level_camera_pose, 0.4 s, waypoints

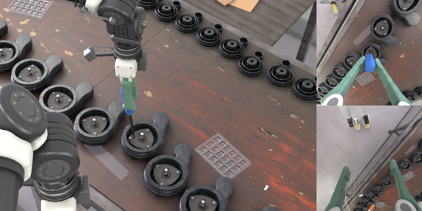R -128 836 416, 0 100 0, -12 0 99, 124. L -40 1042 895, 3 100 -8, 12 8 99, 23. Camera 1241, 2 77 64, 100 -3 0
R468709354500600500488500599124 L490761474503600492512508599023

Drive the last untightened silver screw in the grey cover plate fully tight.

L490761475503600491437509577000
